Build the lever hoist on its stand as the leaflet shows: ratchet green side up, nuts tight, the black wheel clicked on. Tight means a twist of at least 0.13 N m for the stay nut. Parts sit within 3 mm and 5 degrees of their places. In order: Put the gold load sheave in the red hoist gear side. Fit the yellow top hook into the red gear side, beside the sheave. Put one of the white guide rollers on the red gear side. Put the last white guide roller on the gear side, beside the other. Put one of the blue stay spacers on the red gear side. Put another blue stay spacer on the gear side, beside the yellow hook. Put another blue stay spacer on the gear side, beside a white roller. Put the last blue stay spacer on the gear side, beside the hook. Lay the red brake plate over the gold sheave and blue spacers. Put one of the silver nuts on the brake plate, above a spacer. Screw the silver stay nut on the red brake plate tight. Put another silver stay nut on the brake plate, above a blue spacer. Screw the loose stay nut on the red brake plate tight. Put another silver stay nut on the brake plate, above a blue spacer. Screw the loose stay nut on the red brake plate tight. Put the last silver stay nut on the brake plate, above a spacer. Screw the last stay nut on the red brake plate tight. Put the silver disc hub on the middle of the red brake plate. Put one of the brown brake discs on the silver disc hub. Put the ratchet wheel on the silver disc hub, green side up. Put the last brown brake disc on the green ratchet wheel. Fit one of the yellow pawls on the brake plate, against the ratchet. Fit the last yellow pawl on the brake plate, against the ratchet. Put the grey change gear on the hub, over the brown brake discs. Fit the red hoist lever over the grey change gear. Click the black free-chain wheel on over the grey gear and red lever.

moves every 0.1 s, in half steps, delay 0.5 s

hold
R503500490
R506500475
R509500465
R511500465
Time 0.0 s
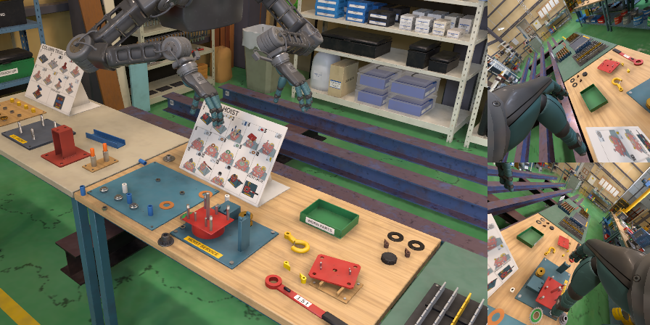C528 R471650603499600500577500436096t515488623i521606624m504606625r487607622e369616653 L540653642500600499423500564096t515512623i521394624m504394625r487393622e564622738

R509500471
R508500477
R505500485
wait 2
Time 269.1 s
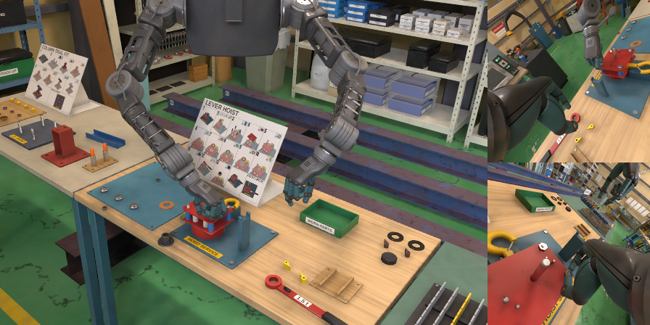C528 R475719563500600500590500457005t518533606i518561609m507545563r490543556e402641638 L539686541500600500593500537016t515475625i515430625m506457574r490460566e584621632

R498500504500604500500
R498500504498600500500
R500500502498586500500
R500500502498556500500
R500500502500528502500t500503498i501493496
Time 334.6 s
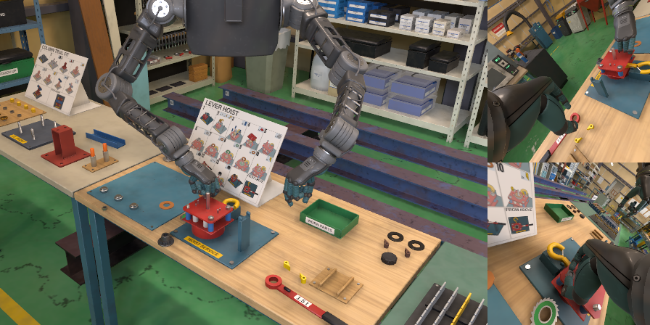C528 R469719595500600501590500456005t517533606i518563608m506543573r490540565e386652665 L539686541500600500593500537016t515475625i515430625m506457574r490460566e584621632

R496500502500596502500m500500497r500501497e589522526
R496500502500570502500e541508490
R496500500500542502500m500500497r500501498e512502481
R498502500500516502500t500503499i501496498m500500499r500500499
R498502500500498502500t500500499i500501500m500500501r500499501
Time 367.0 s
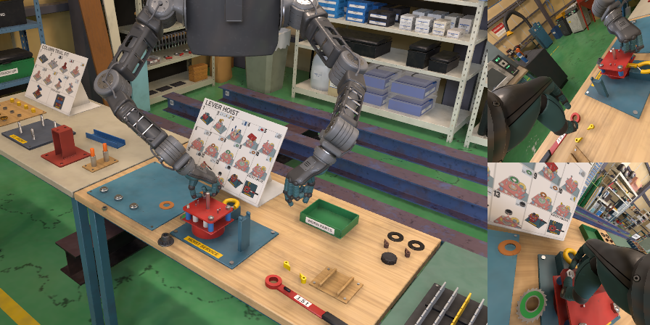C528 R469720595500600500597500526008t517532606i517566608m507543574r490540566e390644648 L538686541500600500593500537016t515475625i515430625m506457574r490460566e584621632

R498500500500512500500i500496501e490494503
R498500500500524500500t500501500i500499500
R496500500500532500500t501504497i501495497m500500499r500500499
R498500500500534500500t502510494i502489493m500500497r500500497
R498500500500534500500t502515491i503484490
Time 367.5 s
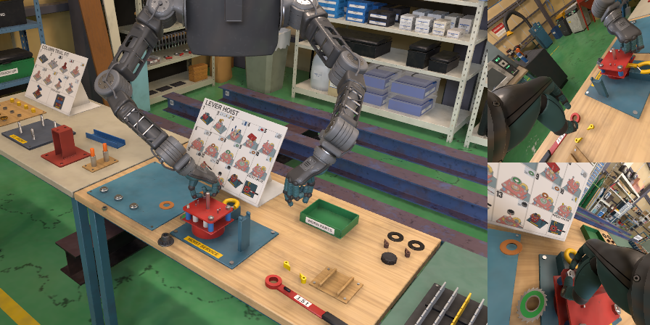C528 R469720595500600500596500527007t517532606i518564607m507543574r490540566e390644648 L538686541500600500593500537016t515475625i515430625m506457574r490460566e584621632

R498500500500534500500t502514492m500500497r500500497
R498500500500534500500t502515492i504483490m500500497r500500497
R496500500500534500500m500500497
R496500500500532500500m500500497r500500497
R496500500500532500500t501514492m500500497
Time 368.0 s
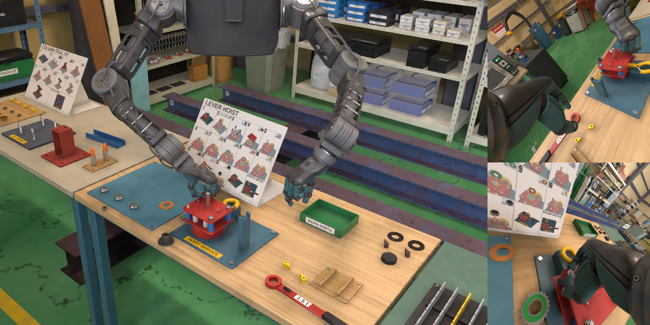C528 R469720595500600500600500508004t517534606i518562608m507544573r490540565e387643651 L539686541500600500593500537016t515475625i515430625m506457574r490460566e583620632

R496500500500534500500m500500497r500501497
R496500500500534500500
R496500500500534500500m500501497
R496498500500534500500r500501499
R496498500500534500500
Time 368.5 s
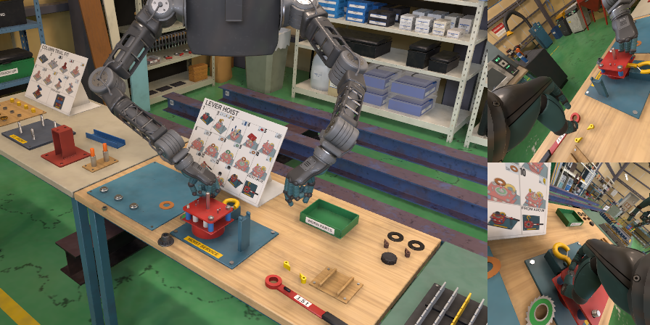C528 R469720595500600500598500479003t518535606i518563608m507544568r490540560e383644656 L539686541500600500593500537016t515475625i515430625m506457574r490460566e583620632

R496498500500534500500
R496498500500534500500r499501499
R496498500500534500500
R496498500500534500500
R496498500500532502500
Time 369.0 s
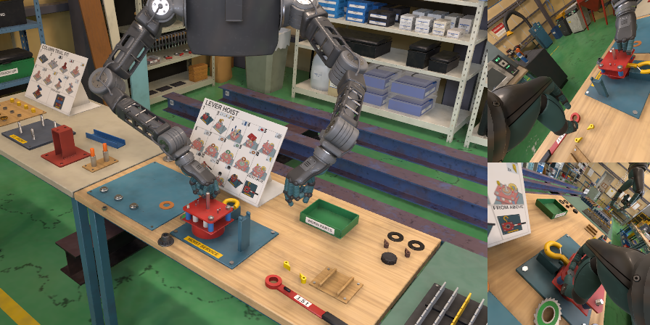C528 R469720595500600500587500452004t518535606i518563608m507545563r490541557e381646661 L539686541500600500593500537016t515475625i515430625m506457574r490460566e583620632

R496498500500532502500e515520527
R496498500500534500500
R494498501500534500500
R494498501500534500500
R496498500500534502500
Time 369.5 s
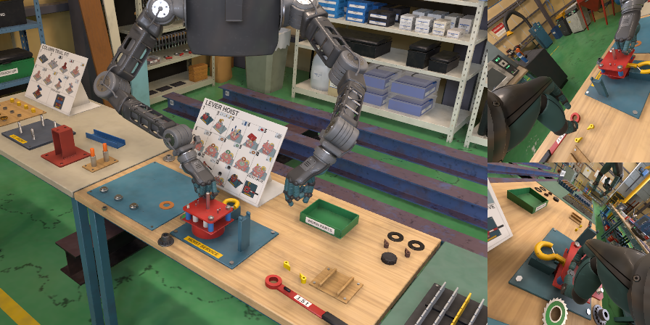C528 R469721595501600500570500428004t518535606i518563608m507545563r489543556e384652669 L539686541500600500593500537016t515475625i515430625m506457574r490460566e583620632

R496498500500534502500
R496498500500534502500
R494498501500534500500t500514493i504482489
R494498501500534500500
R494498501500534500500
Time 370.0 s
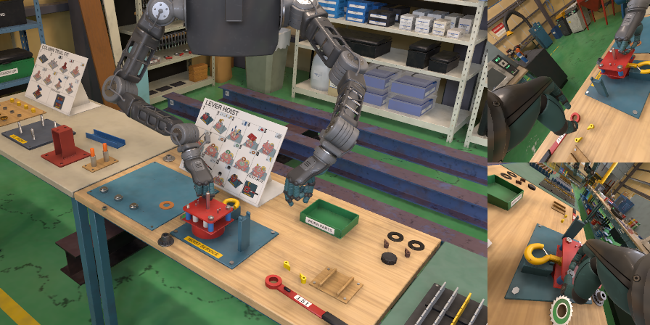C528 R468721596501600500547500412004t519535606i518563608m507545563r489543556e389657676 L539686541500600500593500537016t515475625i515430625m506457574r490460566e584620632

R494498501500534502500
R494498501500534502500
R494498501500534502500e535512511
R494498501500534500500
R494498501500534500500
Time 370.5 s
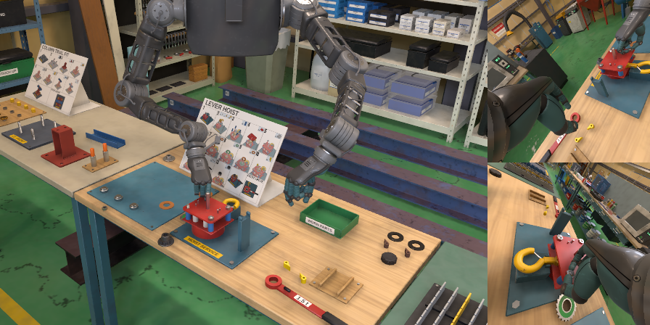C528 R469721596501600500520500402004t519535606i518562609m507545563r489543556e398663683 L539686541500600500593500537016t515475625i515430625m506457574r490460566e584620632

R494498503500534502500t499514492i504483488
R494498503500522502500
R494498501500510502500
hold
hold
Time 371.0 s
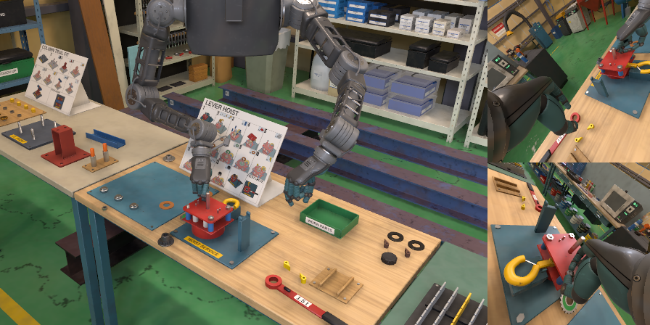C528 R469721596501600500491500400004t519535607i518562609m507545563r489543556e407666686 L539686541500600500593500537016t515475625i515430625m506457574r490460566e584620632

hold
R498500500500500500500
hold
hold
hold
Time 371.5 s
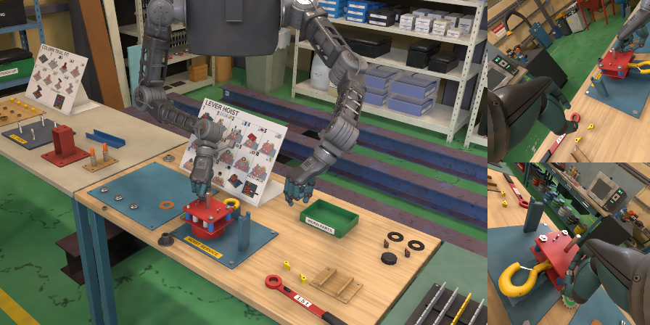C528 R469721596500600500475500403004t519535607i518562609m507545563r489543556e413668688 L539686541500600500593500537016t515475625i515430625m506457574r490460566e584620632

R500500500
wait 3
R496498500500496500500t498511494i503486491
R494498503500490500500t499504498i501495497
R494498503500488500500t500499500i500501500
R494498501500482502500t500496501i499503500
